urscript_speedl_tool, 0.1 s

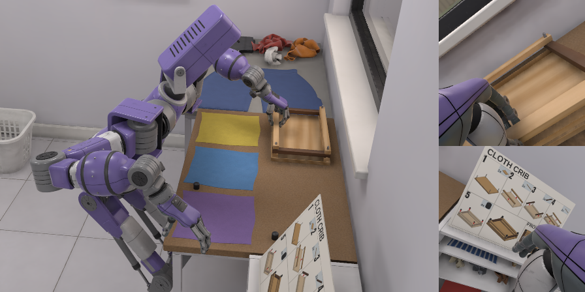R -53 1005 1136, 0 100 0, 94 0 -33, 96, tips 15 -12 123, 21 106 124, 4 106 125, -13 107 122. L 272 1138 1994, 2 100 -1, -100 2 6, 17, tips 14 -29 125, 24 -60 125, 6 -61 125, -10 -43 56. Base. Camera 1209, 2 53 85, 100 -3 0

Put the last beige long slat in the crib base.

speedl(in_tool([0.000, 0.000, 0.000, 0.00, 0.00, 0.00]), a=5) # right
rq_move(0) # right
set_thumb([0.000, 0.000, 0.000]) # right
set_index([0.000, 0.000, 0.000]) # right
set_middle([0.000, 0.000, 0.000]) # right
set_ring([0.000, 0.000, 0.000]) # right
speedl(in_tool([0.001, 0.001, 0.006, 0.00, 0.00, 0.00]), a=5) # left
rq_move(250) # left
set_thumb([0.000, 0.000, 0.000]) # left
set_index([0.000, 0.000, 0.000]) # left
set_middle([0.000, 0.000, 0.000]) # left
set_ring([0.000, 0.000, 0.000]) # left
set_base([0.000, 0.000, 0.00])
